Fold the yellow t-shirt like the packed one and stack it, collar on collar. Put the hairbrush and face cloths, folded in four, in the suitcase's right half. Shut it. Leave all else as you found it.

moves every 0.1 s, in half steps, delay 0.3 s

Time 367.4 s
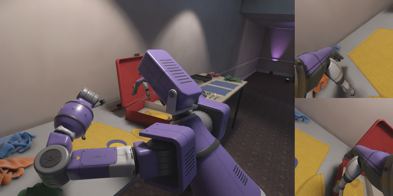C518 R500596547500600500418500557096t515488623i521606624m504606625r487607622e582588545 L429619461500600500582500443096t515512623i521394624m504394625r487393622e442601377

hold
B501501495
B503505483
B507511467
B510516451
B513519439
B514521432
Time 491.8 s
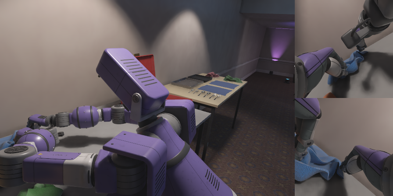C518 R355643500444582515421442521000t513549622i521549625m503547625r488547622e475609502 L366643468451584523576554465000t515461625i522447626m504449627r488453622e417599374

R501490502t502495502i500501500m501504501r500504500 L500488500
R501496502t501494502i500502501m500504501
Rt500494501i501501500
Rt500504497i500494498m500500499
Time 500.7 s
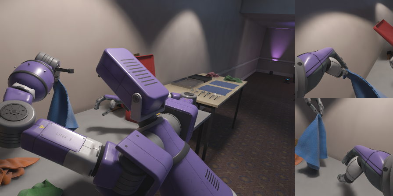C518 R445615522443577472419452533041t515519624i521574626m504575626r487575621e566593527 L402563483482582555524558422000t515461625i522447626m504450627r488453622e421566369

R505502496482504500500 L510498488500522500500
R505502496481506498500 L507500488500522500500
R506502495481506498500 L508498489500522500500
R506504495481504498500 L508498489500522500500
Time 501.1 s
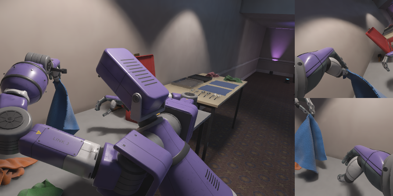C518 R446616521443573464420458542041t515519624i521574626m504575626r487575621e567593527 L404563481491582557512557419000t516460625i522447626m504450627r488453622e420570368

R506504495481504498500 L508498489500520500500
R505504496481506498500 L507498488500520500500
R505502496482506500500e505506497 L507498488500520500500
R506502495482504500500 L508498489498522501500e500506513
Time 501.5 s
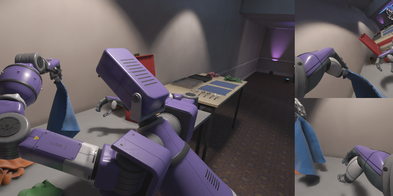C518 R447616519442568456421465551041t515519624i521574626m504575626r487575621e569593526 L406562478500582558499558418000t516460625i522447626m504450627r488453622e419574369

R506502495481504498500e507506496 L506500490497522499500e500502513
R506502495481506498500 L508496489500522500500i496529484
R504504494481506498500 L506500490500520500500
R504500494482506500500 L508496489500520500500
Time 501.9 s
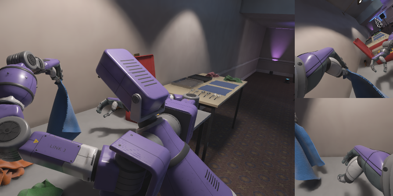C518 R448617518441562449423473558041t515519624i521574626m504575626r487575621e570594526 L408562476509582557487557419000t516460625i522447626m504450627r488453622e418577371

R506504495481504498500 L508500489499520498500
R506504495481504498500 L508498489500520500500
R505504496481506498500 L508496489500522500500
R505502493482506500500 L508498489498522501500
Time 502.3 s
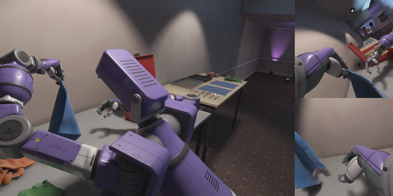C518 R449617517439556444425483564041t515519624i521574626m504575626r487575621e571595525 L410561474517582555475558422000t516460625i522447626m504451626r488453622e418578375

R506502495484504499500 L508498489498520501500
R505504496484504499500 L507498492500518500500
R503502496487504500500 L505498493500514500500
R503502496491502500500 L505500496500510500500
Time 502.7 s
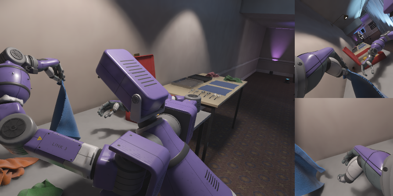C518 R450617515437548439428492569041t515519624i521574626m504575626r487575621e573595524 L412561471526582551463558427000t516460625i522447626m504451626r488453622e419578379

hold
hold
hold
hold
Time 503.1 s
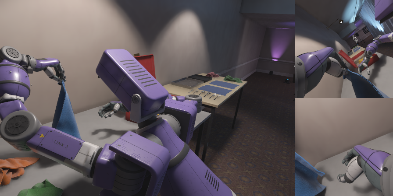C518 R451617515436542436429499571041t515519624i521574626m504575626r487575621e573595524 L413561469531582549456558431000t516460625i522447626m504451626r488453622e420577382

hold
hold
hold
hold
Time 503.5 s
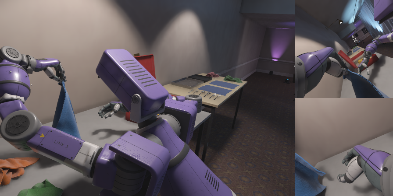C518 R451617514436542436429500571041t515519624i521574626m504575626r487575621e574595524 L413561469531582548455558431000t516460625i522447626m504451626r488453622e420577383

hold
hold
hold
hold
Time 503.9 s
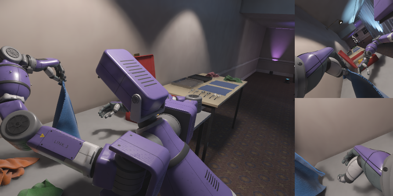C518 R451617514436542436429499571041t515519624i521574626m504575626r487575621e574595524 L413561469531582548455558431000t516460625i522447626m504451626r488453622e420577383

hold
hold
hold
hold
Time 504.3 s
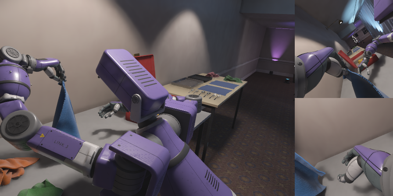C518 R451617514436542436429499571041t515519624i521574626m504575626r487575621e574595524 L413561469531582548455558431000t516460625i522447626m504451626r488453622e420577383

hold
hold
hold
hold
R488500490498498501500
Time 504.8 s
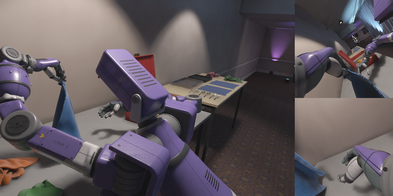C518 R451617514436542436429499571041t515519624i521574626m504575626r487575621e574595524 L413561469531582548455558431000t516460625i522447626m504451626r488453622e420577383

R474500479496498502500
R460500468496496502500
R452500461495494504500
R448502459495494504500
R448502457495494504500e442496522
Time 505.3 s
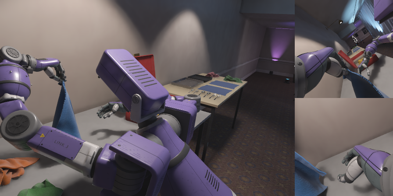C518 R448617512436541435428500570041t515519624i521574626m504575626r487575621e571594525 L413561469531582548455558431000t516460625i522447626m504451626r488453622e420577383

R452500461495494504500e443492519
R457500463495496504500e447494515
R466500472496496502500
R474500479496498502500
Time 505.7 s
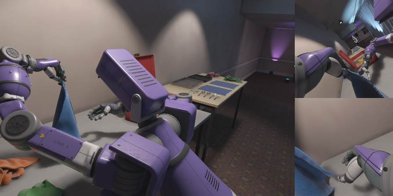C518 R438617504438537431425500567041t515519624i521574626m504575626r487575621e560594530 L413561469531582548455557431000t516460625i522447626m504451626r488453622e420577383

R488498490
R496500497
hold
R500500500
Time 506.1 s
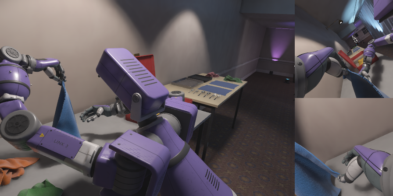C518 R430617497440534428423500564041t515519624i521574626m504575626r487575621e550594532 L413561469531582548455558431000t516460625i522447626m504451626r488453622e420577382

hold
hold
hold
hold
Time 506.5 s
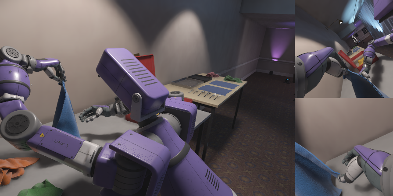C518 R430617497439534428424500564041t515519624i521574626m504575626r487575621e550594532 L413561469531582548455558431000t516460625i522447626m504451626r488453622e420577382

hold
R496504495500498500500t500501501i500497500m500497500r500499500
R490510489t500504501i500494500m500494500r500495500
R482514482502496499500t500505500i500494499m500494499
R478516477500496500500t500506500i500496500m500495500r500495500
R476514474500496500500t500503499m500499499r500496500
R478514473500496500500t501513497i500493498m500496499
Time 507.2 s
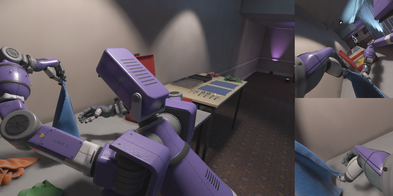C518 R429619495440534427423500564034t515521625i521570626m504570626r487572621e548595532 L413561469531582548455558431000t516460625i522447626m504451626r488453622e420577382

R480512472t500501500i500498500m500499500
R480510474500498500500t501509498i500495498m500497499
R486506480t500496502i500503501m500501501
R489504487
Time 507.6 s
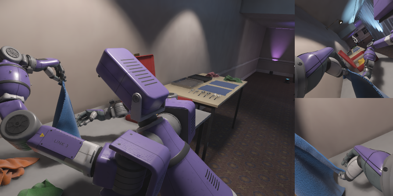C518 R424622490443534425421500561020t515530623i521564624m504566625r487567621e542597533 L413561469531582548455557431000t516460625i522447626m504451626r488453622e420577382

hold
Rt500498500
R500500500
hold
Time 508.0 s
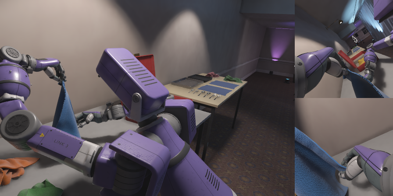C518 R421623486443534425420500560023t515528625i521566625m504566626r487567621e537600533 L413561469531582548455558431000t516460625i522447626m504451626r488453622e420577382

Rt500504500i500497500m500496500r500498500
Rt500505500i500495500m500494500r500496500
Rt500505500i500495500m500494500r500496500
Rt500505500i500495500m500494500r500496500
Rt500504500i500495500m500494500r500496500
Rt500504500i500495500m500494500r500496500
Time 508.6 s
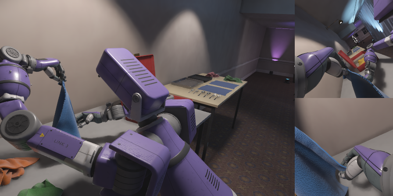C518 R421623486443534425420500560019t515530624i521564625m504563626r487565621e537601533 L413561469531582548455558431000t516460625i522447626m504451626r488453622e420577382

Rt500505500i500494500m500494499r500496500
Rt500505500i500494500m500494499r500496500
Rt500505500i500494500m500494500r500495500
Rt499506500i500493499m500495500r500495500
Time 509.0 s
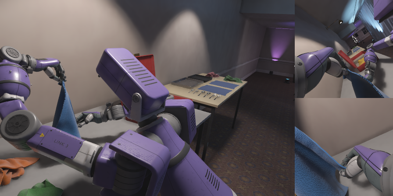C518 R421623486443534425420500560007t515535624i521557626m504556626r487560621e537600533 L413561469531582548455558431000t516460625i522447626m504451626r488453622e420577382

Rt499508499i500493498m500495499r500495500
Rt500513496i500491497m500496498r500493500
Rt503531486i498481492m501490494r500494500
Rt506545474i497472486m502485491
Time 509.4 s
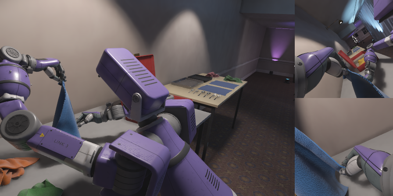C518 R421623486443534425420500560000t515537626i521553626m504550627r487554621e537600533 L413561469531582548455558431000t516460625i522447626m504451626r488453622e420577382

Rt506549469i496470483m502484490
Rm502485491
hold
hold
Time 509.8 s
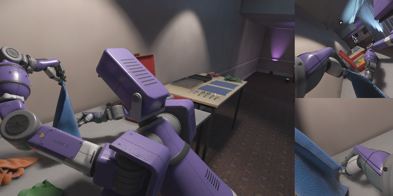C518 R421623486443534425420500560000t516539626i522551626m504549626r487547622e537600533 L413561469531582548455558431000t516460625i522447626m504451626r488453622e420577382

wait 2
R504494507502498499500
R511486517504498498500
R518478527507500496500 L498500501
R522474531506500495500
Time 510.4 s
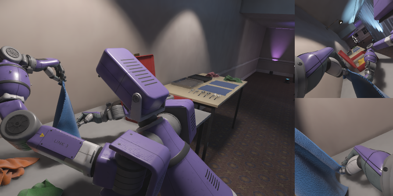C518 R421623486443534425420500560000t516540625i521552626m503547625r487547621e537600533 L413561469531582548455558431000t516460625i522447626m504451626r488453622e420577382

R521472534508500494500 L498502501
R520472532508500494500 L498502501
R520470532508500494500 L498502501
R520470532508500494500 L498502501
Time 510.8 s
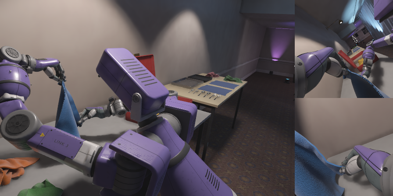C518 R425619492445539426420500560000t516540625i521552626m503547625r487547621e541594533 L413561470531582548455558431000t516460625i522447626m504451626r488453622e420577383

R520470532508500494500 L498504501
R519470531508500494500 L496504502
R519466531510500493500 L496504502
R519468531510500493500 L497504504
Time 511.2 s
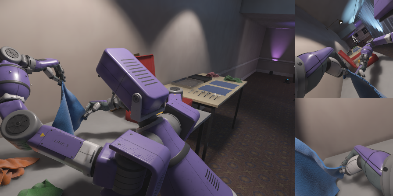C518 R429613499446546429420500560000t516540625i521552626m503547625r487547621e547588532 L413561470531582548455558431000t516460625i522447626m504451626r488453622e420577383

R519466531511498490500 L496504502
R519466531511498490500 L496506502
R519466531510500493500 L496506502
R519466531510500493500 L497506504
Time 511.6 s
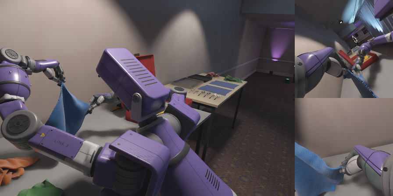C518 R434606506449553433420500560000t516540625i521552626m503547625r487547621e552588532 L412562470531582548455558431000t516460625i522447626m504451626r488453622e420577383

R519466531512500492500 L497506504
R516466528512500492500e496498502 L496508502
R513462527512500492500e491498504 L496508502
R514460524511500490500 L496508502
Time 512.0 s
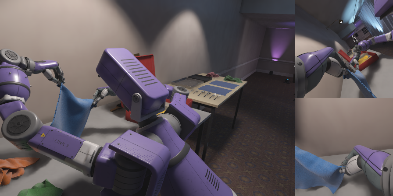C518 R438599512453561437420500560000t516540625i521552626m503547625r487547621e554587531 L411564471531582548455558431000t516460625i522447626m504451626r488453622e420578384

R512456521511500490500 L495508504
R510456520512500492500 L495510503
R506456517512500492500 L495510503
R505454515512500492500e473488504 L495512503
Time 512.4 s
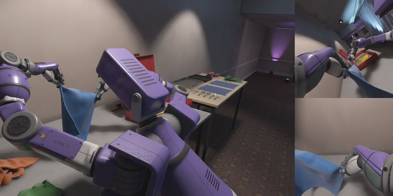C518 R441591518457569442420500560000t516540625i521552626m503547625r487547621e553586531 L410565471531582548455558431000t516460625i522447626m504451626r488453622e420579384

R506452513510500493500e470488503 L495512504
R504454513510500493500e470482502 L495512504
R503454510510500493500e473478500 L495512504
R502458508508500494500e473482500 L496512502
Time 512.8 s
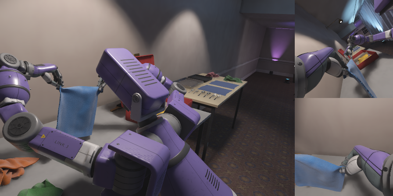C518 R443582522461576448420500560000t516540625i521552626m503547625r487547621e549583532 L409568472531582548455558431000t516460625i522447626m504451626r488453622e420580385

R501466506506500495500e473486500 L496508502
R500478504e480496501 L496506502
R500488500502500499500
hold
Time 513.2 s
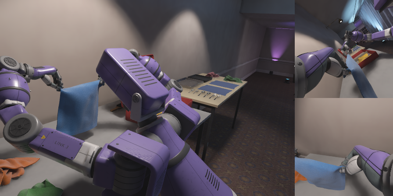C518 R444573524464581453420500560000t516540625i521552626m503547625r487547621e543579532 L408570473531582548455558431000t516460625i522447626m504451626r488453622e420581386

hold
hold
R501500502
hold
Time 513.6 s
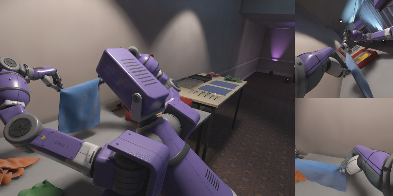C518 R444571524465582454420500560000t516540625i521552626m503547625r487547621e540578532 L408571473531582548455558431000t516460625i522447626m504451626r488453622e420581386

hold
hold
hold
hold
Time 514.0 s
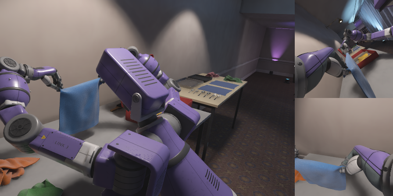C518 R444571524465582454420500560000t516540625i521552626m503547625r487547621e540578532 L408571473531582548455558431000t516460625i522447626m504451626r488453622e420581386

hold
hold
hold
hold
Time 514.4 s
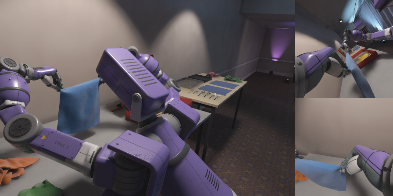C518 R444571524465582454420500560000t516540625i521552626m503547625r487547621e540578532 L408571473531582548455558431000t516460625i522447626m504451626r488453622e420581386

hold
hold
hold
hold
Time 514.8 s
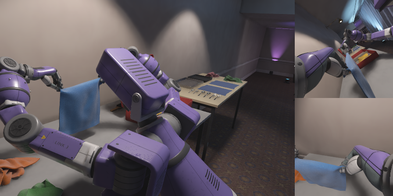C518 R444571524465582454420500560000t516540625i521552626m503547625r487547621e540578532 L408571473531582548455558431000t516460625i522447626m504451626r488453622e420581386

hold
hold
hold
hold
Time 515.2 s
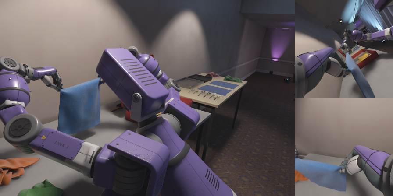C518 R444571524465582454420500560000t516540625i521552626m503547625r487547621e540578532 L408571473531582548455558431000t516460625i522447626m504451626r488453622e420581386

hold
hold
hold
hold
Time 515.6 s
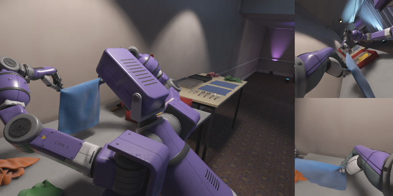C518 R444571524465582454420500560000t516540625i521552626m503547625r487547621e540578532 L408571473531582548455558431000t516460625i522447626m504451626r488453622e420581386

hold
hold
hold
hold
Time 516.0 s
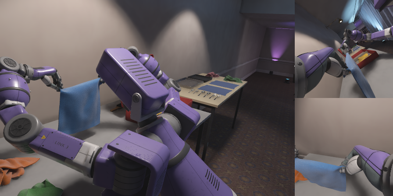C518 R444571524465582454420500560000t516540625i521552626m503547625r487547621e540578532 L408571473531582548455558431000t516460625i522447626m504451626r488453622e420581386

hold
hold
hold
hold
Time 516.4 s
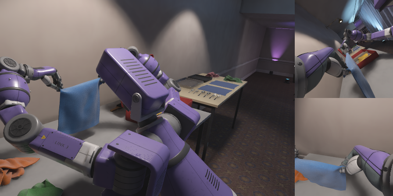C518 R444571524465582454420500560000t516540625i521552626m503547625r487547621e540578532 L408571473531582548455558431000t516460625i522447626m504451626r488453622e420581386

R495506504 L495506503
R490512507503500501500 L489514505498498501500
R485520510504500505500 L485522510498496501500
R483528511504500507500 L484526512500494500500
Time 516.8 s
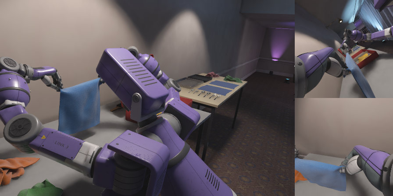C518 R444571524465582454420500560000t516540625i521552626m503547625r487547621e540578532 L408571473531582548455558431000t516460625i522447626m504451626r488453622e420581386

R486532512504500507500 L486532512500494500500
R489532510505500506500 L488534508500494500500
R494534505504500505500 L493534504500494500500e494520483
R498536501502500504500 L496536502e496520478
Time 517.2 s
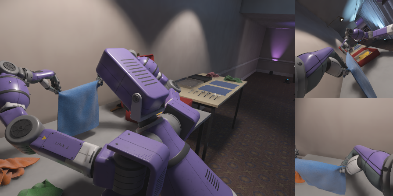C518 R441576527462582456420496560000t516540625i521552626m503547625r487547621e541580532 L405576475530582549458557430000t516460625i522447626m504451626r488453622e420583387

R502538499 L499536498500498500500e496524482
R504538498 L503538496
R506534495 L506534495
R512532492 L512532492
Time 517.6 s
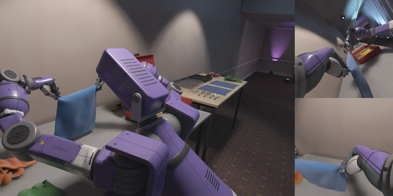C518 R439583527460582458420492560000t516540625i521552626m503547625r487547621e543583532 L404583476528582550460557429000t516460625i522447626m504451626r488453622e419587385

R519526489 L518524487
R524520486 L524520481
R527518482 L526520480
R527518482 L527518482
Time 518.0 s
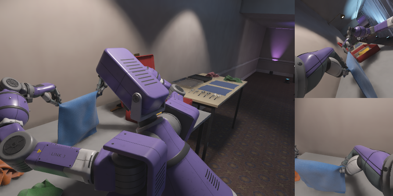C518 R441590526460581458420492560000t516540625i521552626m503547625r487547621e548586532 L405590475528582550460557428000t516460625i522447626m504451626r488453622e418593381

R527522482500500500500 L525522483
R525522483 L522522482e500516464
R523524484 L522524482
R523524484 L523524484
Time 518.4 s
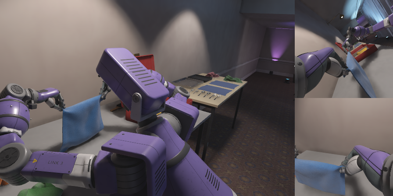C518 R447594522460581458420491560000t516540625i521552626m503547625r487547621e554588531 L411594471528582550460557428000t516460625i522447626m504451626r488453622e417599374

R522524485 L522526485
R522524485 L521526483
R522526485 L522526485
R522526485 L522524485
